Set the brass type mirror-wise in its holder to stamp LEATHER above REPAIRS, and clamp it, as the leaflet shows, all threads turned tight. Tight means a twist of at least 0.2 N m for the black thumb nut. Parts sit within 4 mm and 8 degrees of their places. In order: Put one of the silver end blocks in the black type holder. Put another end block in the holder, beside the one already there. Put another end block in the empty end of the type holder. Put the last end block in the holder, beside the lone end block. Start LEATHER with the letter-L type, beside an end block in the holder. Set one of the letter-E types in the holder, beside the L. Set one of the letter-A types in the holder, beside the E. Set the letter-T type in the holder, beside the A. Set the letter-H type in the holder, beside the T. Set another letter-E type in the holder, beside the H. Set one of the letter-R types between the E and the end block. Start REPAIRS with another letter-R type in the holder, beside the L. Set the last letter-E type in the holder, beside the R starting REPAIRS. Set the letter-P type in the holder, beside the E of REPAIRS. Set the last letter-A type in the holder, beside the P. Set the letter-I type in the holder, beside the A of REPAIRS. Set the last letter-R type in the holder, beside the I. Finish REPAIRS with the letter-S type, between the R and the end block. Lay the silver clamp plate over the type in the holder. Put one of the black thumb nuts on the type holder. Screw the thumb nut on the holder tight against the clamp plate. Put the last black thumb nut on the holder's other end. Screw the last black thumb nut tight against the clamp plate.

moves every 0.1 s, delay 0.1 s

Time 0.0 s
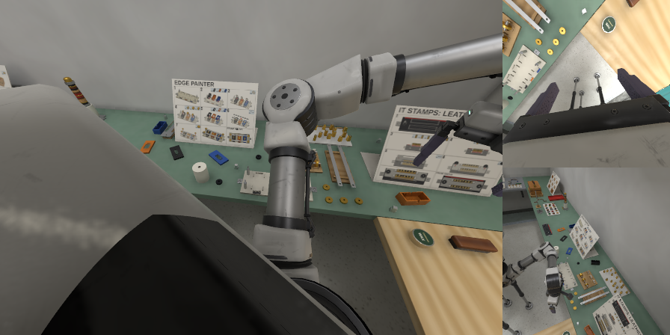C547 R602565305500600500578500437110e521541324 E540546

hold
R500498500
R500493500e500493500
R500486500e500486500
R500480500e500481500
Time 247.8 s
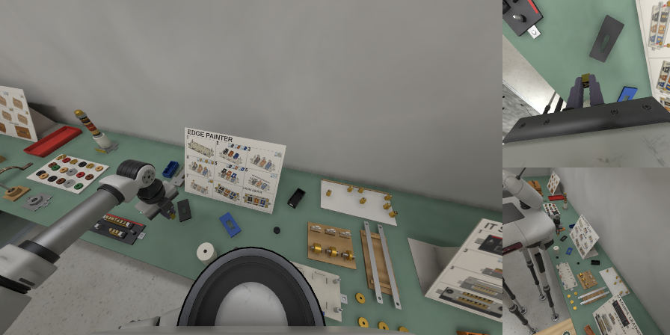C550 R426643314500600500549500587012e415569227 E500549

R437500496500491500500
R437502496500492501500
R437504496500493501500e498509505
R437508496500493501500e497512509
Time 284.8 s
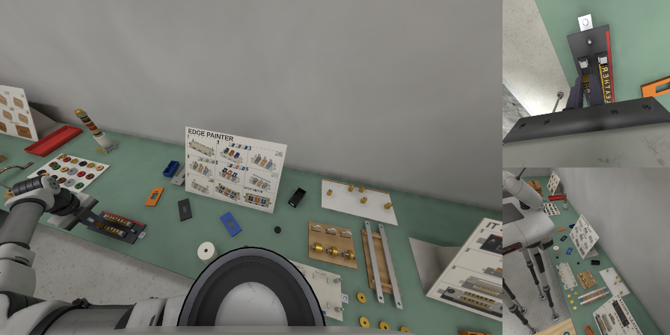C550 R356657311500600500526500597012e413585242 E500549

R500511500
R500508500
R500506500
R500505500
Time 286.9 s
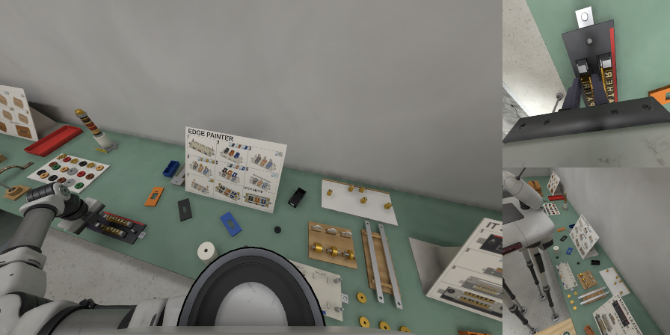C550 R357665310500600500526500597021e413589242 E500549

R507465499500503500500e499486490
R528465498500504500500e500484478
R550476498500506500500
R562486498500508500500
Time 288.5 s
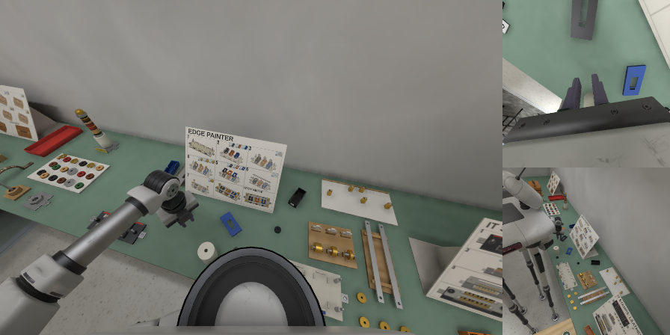C550 R448649311499600500573500569021e415579228 E500549

R565500514499514499500
R563501518500514499500
R563500519500515500500
R564500515500515500500
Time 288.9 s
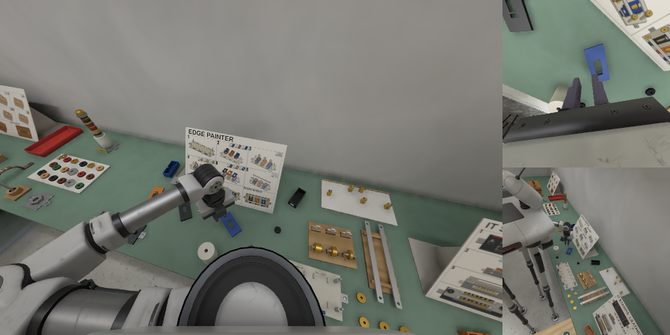C550 R476650317500600500585501552021e413582254 E500549

R565500510500515499500e522510572
R565500504500514499500e529511569
R566500500500514499500e537509568
R566500502500515499500e545507566
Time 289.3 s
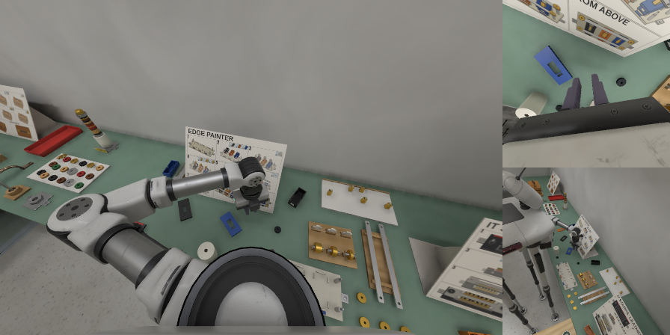C550 R505649322499600499595501531021e422584288 E500549

R565500506500515499500e551507561
R565500510500514500500e555506556
R565500513501514500500
R564500516501514499500
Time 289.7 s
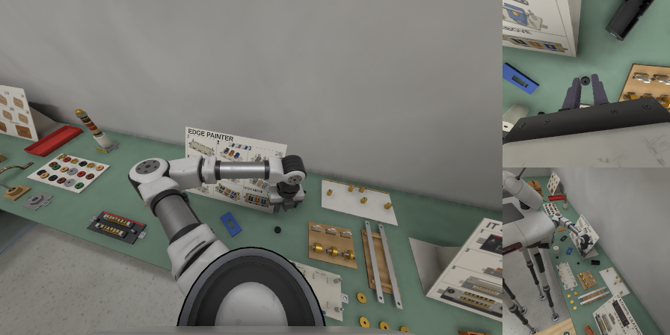C550 R533649325499600499600501510021e445587315 E500549

R563499519500513499500
R562499521500513499500
R562500522501513499500e562501521
R562500523501512499500e562501516
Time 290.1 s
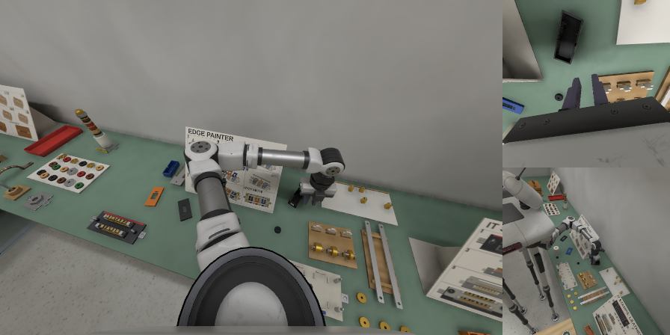C550 R561649333499600499599501489021e472587331 E500549

R562500523500511499500e561499511
R561500525501511499500e561499506
R561500525501511499500e560501501
R561501525501510500500
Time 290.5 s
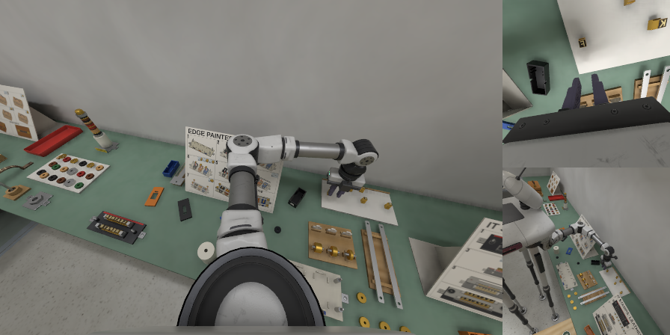C550 R589649343499600499596500472021e499587337 E500549

R561502525501509500500
R560502525501508499500
R555503523501507499500
R541508518501506499500
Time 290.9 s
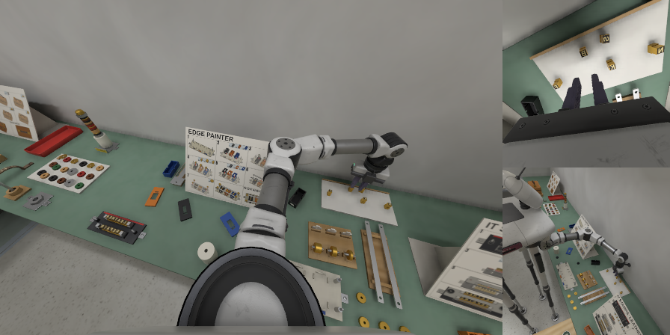C550 R615650354499600499591501459021e528587333 E500549

R525512513501504499500
R510509508
hold
hold
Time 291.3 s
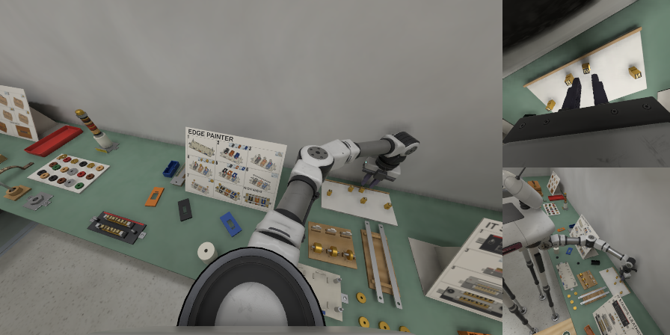C550 R628654359499600499588500453021e545588327 E500549

hold
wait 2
R500500501
hold
hold
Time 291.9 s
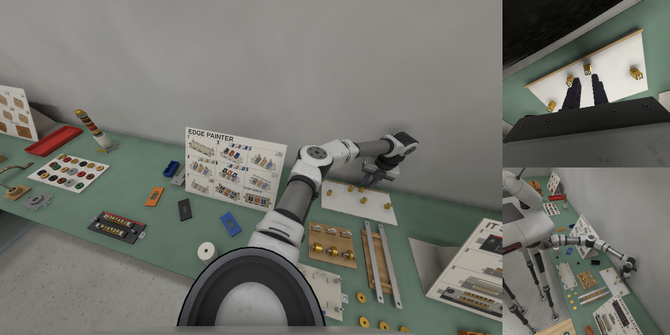C550 R628654359500600500588500453021e544588327 E500549

R501504499500501500500e501499498
R502508499e504500497
R502511499
R501512499
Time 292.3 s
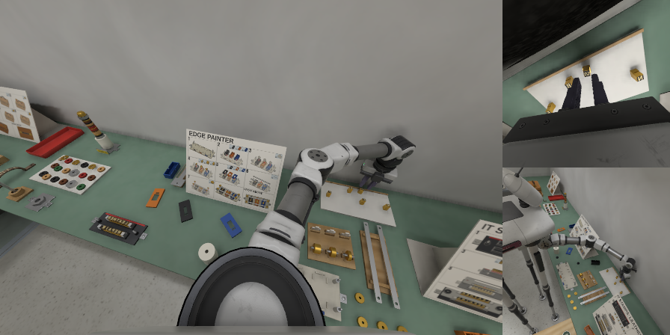C550 R628659359500600500588500452021e545590326 E500549

R500510500
R500510500
R500508500
R500505500
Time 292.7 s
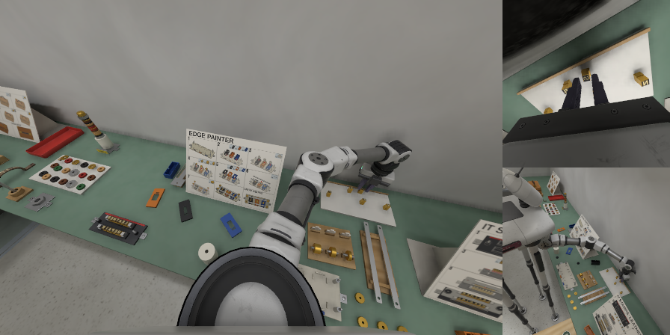C550 R628663359500600500588500452021e546593326 E500549

hold
hold
R500500500500500500479
hold
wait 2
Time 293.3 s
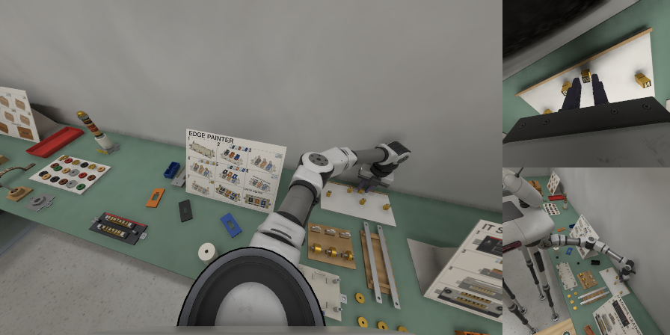C550 R628664359500600500588500452021e546593325 E500549

hold
hold
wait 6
R499482499
R495465498500498500500
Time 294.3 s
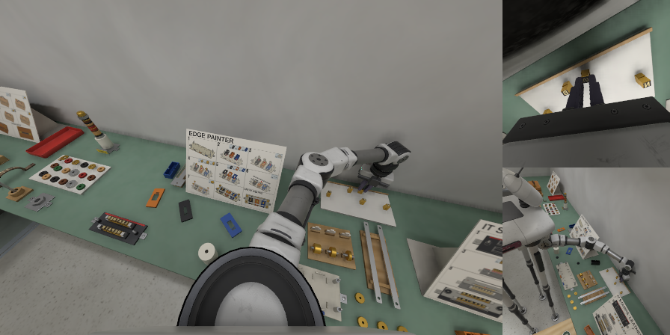C550 R628663359500600500588500452012e546593325 E500549

R476463492500491500500
R456472483500484500500
R444482480499480500500
R440488478499478500500
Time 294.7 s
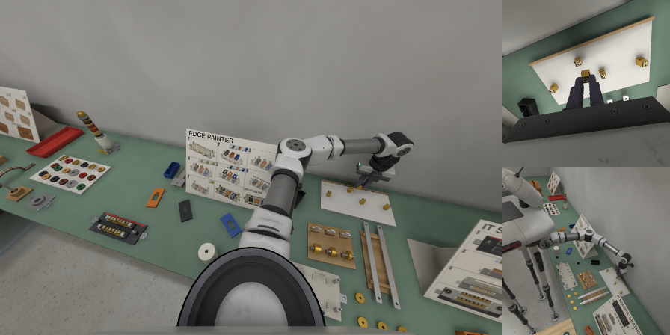C550 R615649354500600501595500468012e531586333 E500549

R439492477499475500500
R439494477498473500500
R439496477498472501500e438505499
R439496477499471501500
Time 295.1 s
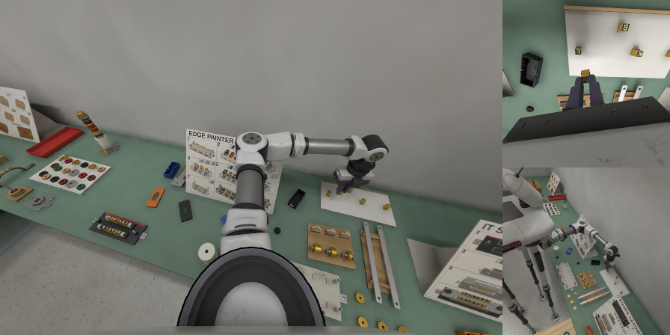C550 R589646344501600501600499505012e502585337 E500549

R439497477499469500500
R438498478499467500500
R438497479499466501500
R438497480499465501500
